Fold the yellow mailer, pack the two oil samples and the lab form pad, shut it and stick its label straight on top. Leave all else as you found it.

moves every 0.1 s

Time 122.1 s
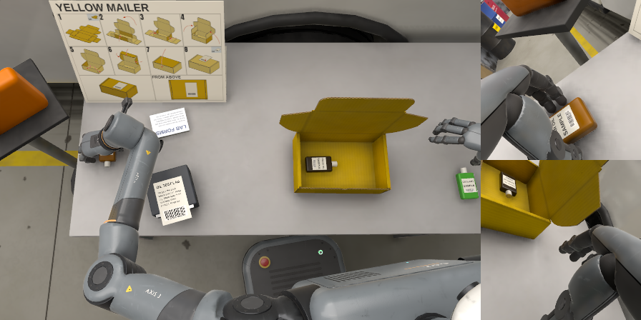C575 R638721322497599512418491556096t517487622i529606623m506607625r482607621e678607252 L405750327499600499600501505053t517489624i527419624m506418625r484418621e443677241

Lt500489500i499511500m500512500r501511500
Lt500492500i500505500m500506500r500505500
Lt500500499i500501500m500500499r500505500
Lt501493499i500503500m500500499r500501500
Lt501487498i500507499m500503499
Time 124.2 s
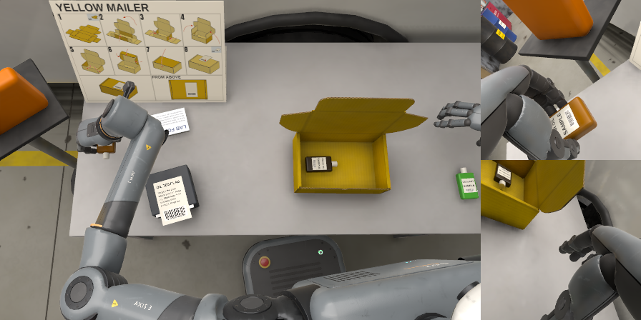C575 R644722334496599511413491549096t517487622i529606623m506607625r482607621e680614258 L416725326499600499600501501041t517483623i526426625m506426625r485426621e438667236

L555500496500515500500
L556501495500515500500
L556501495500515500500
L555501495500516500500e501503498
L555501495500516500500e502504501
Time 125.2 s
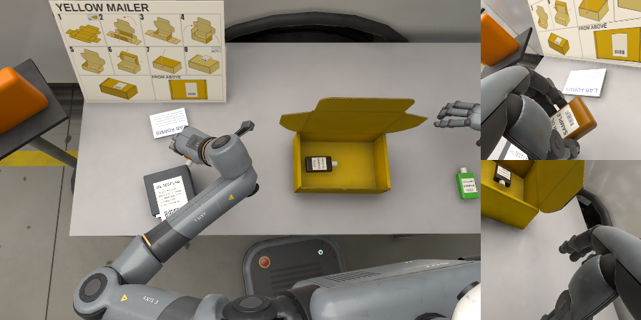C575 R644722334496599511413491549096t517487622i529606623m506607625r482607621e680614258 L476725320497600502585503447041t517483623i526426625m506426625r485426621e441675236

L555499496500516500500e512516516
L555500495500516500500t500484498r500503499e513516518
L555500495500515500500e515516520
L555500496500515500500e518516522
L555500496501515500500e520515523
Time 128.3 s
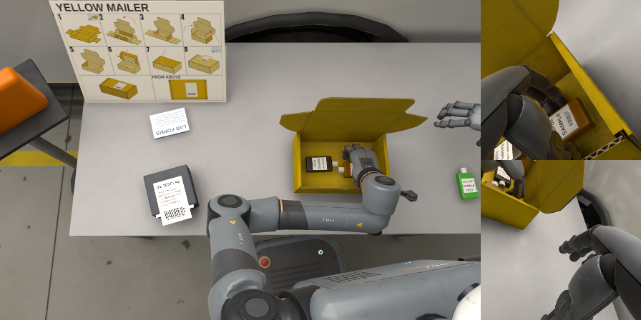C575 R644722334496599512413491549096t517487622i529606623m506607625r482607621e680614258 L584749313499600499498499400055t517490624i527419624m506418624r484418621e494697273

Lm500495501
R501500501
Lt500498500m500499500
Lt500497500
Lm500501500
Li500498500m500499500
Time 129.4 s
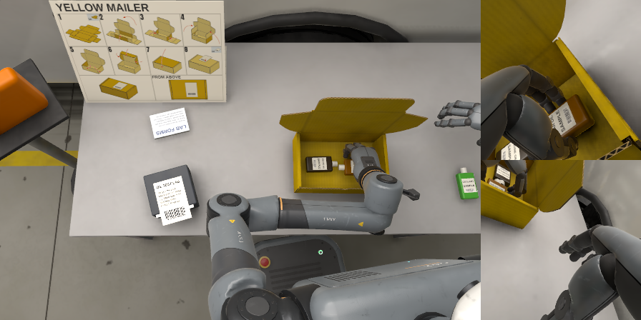C575 R644722335496599511413491549096t517487622i529606623m506607625r482607621e680614258 L584744313499600499499499400043t517480623i526421624m506420624r484417621e494696274

L500465497t500505501i500501500m500501501e500494507
L500461496e501493508
L495463497t500501500r500498500e498494506
L475477496500498500500t500497499e479496498
R499500500 L454490496500497500500t500501499i500497500m500497499r499493500e459497489
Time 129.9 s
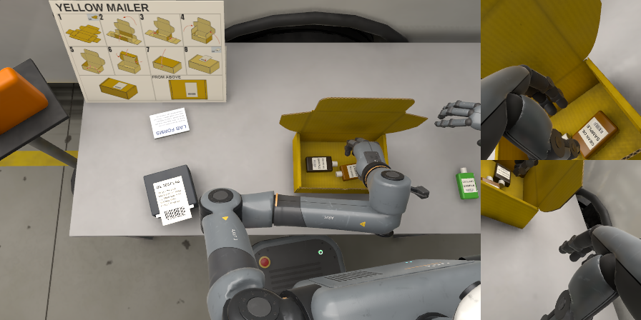C575 R644722335496599511413491549096t517487622i529606623m506607625r482607621e680614258 L577728311499600499500499400045t517482623i526422624m506421625r485422621e490693276

L444496496500497500500t500509500i501491500m500491500r499490500e450495482
L443497496501497500500t499516500i501486500m500486500r499486500e450492478
L444497496500497501500t500519500i501485500m500483500r499484500e451489475
L445497497500497501500t500515500i501486500m500486500r499487500e452485472
L445497497500497501500t500510500i501492500m500493500r499491500e453480469
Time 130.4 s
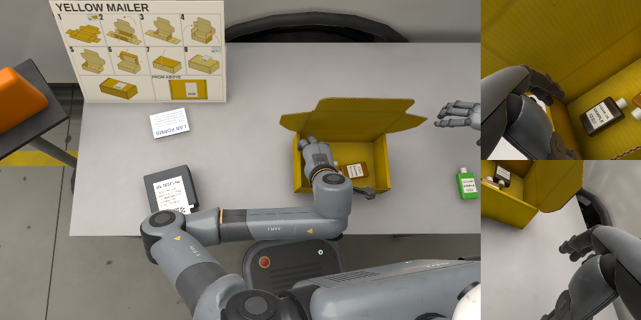C575 R644722335496599511413491549096t517487622i529606623m506607625r482607621e680614258 L546726309499600500506500400086t517504623i528402625m506401625r483402622e463688263

L445497496500497500500i500496500e455475466
L445497496500497500500e458470463
L445497499501497501500e464470460
L446499504501497501500e472475457
L447502510500497500500e478473462
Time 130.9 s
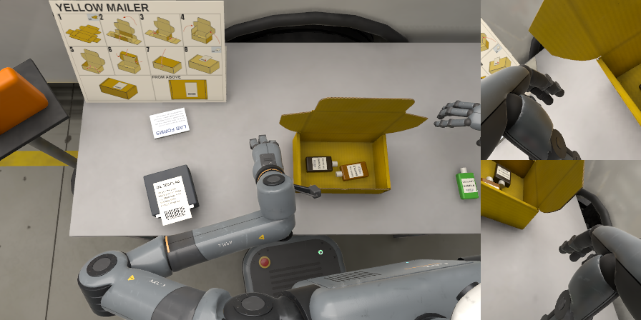C575 R644722334496599511413491549096t517487622i529606623m506607625r482607621e680614258 L516725310499600500511500401090t517507623i528400625m506400625r483399622e441673242

L449505516500497500500e482469473
L449506521501497500500e487468482
L450507524501497500500
L450507524500497501500
L450507523500497501500
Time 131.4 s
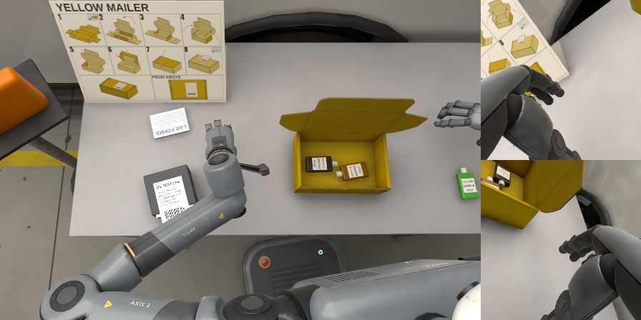C575 R644722335496599511413491549096t517487622i529606623m506607625r482607621e680614258 L491728320499600500516500401090t517507623i528400625m506400625r483399622e434658232

L450507524501496500500
L451508524501497500500
R500500500 L451507524501497500500
L450507524501497500500e499494503
L450507523501497500500e500497507
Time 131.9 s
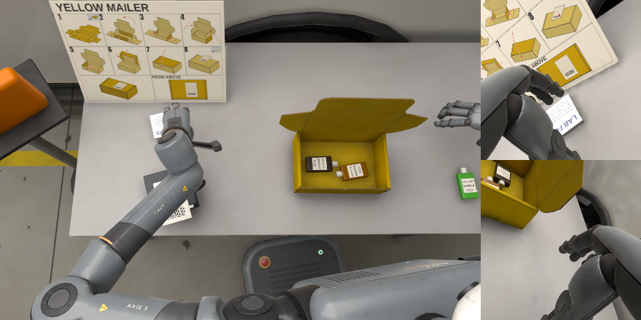C575 R644722335496599511413491549096t517487622i529606623m506607625r482607621e680614258 L461733335499600501522501403090t517506623i528400625m506400625r483399622e433653232

L451507523501497501500e501501509
L456506521501497501500
L474503513
L492501504
hold
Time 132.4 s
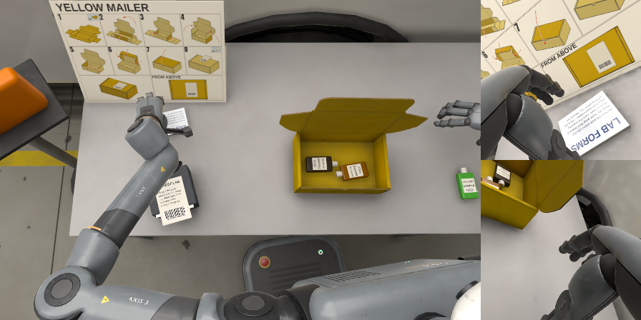C575 R644722335497599511413491549096t517487622i529606623m506607625r482607621e680614258 L446735342499600501525502403090t517506623i528400625m506400625r483399622e434654236

hold
hold
hold
hold
hold
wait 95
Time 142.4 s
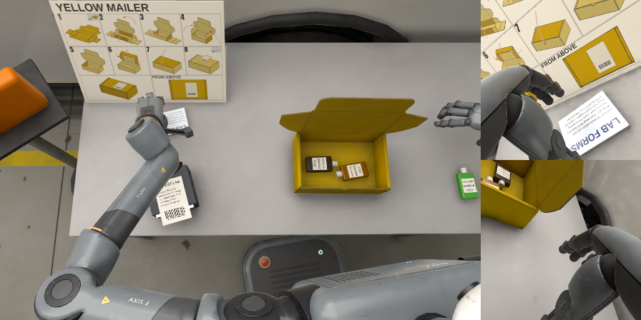C575 R644722335496599511413491549096t517487622i529606623m506607625r482607621e680614258 L446735342498600502525502403090t517506623i528400625m506400625r483399622e434654236

L504517503500500499500
L506532506501500499500
L505533507
L501525507
L500518505
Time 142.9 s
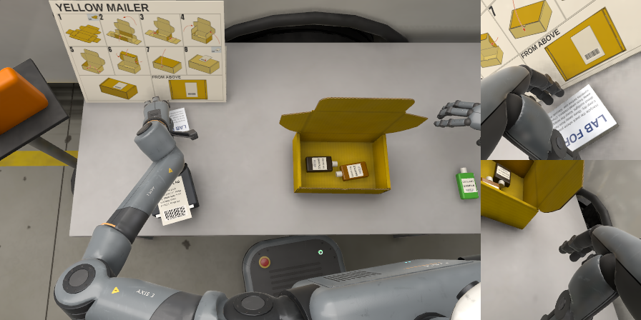C575 R644722335497599511413491549096t517487622i529606623m506607625r482607621e680614258 L448748345499600502525502403090t517506623i528400625m506400625r483399622e437664239

L500513502
L500507501
hold
hold
Lt501496501i500503500m500503500r500501499
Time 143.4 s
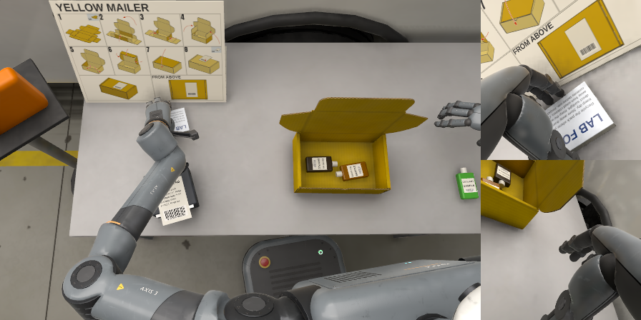C575 R644722334496599512413491549096t517487622i529606623m506607625r482607621e680614258 L448751346499600502525502403091t516507623i528400625m506400625r483399622e438667240

Lt501490501i499508500m500508500r501507499
Lt501486501i499512500m500512500r501511500
Li499511500m500512500r501512500
Lt501487501i499511500m500512500r501513500
Lt501487500i500505500m500505500r500505500
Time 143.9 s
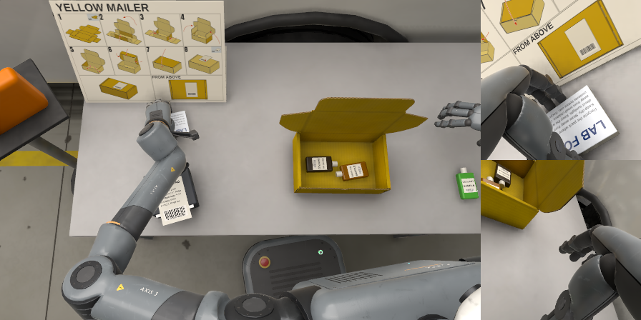C575 R644722334496599512413491549096t517487622i529606623m506607625r482607621e680614259 L449750346499600502525502403071t516502623i527414625m506414625r484413621e438666240

Lt501496501i500499500m500499500r500505500
Lt501490501i500501500m500499500r500501500
Lt501485502i500504500m500502500
Lt501483501i500507500m500503499r500502500
Lm500504499
hold
Lt502483501
hold
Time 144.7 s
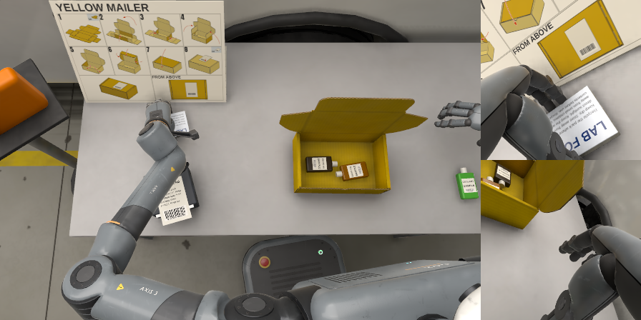C575 R644722334496599512413491549096t517487622i529606623m506607625r482607621e680614258 L449750346499600502525502403070t516502623i527416625m506415624r484416621e438666240

hold
Lm500503500
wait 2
L499495501
L499484502
L499467502
L502455500e491470495
L512453496
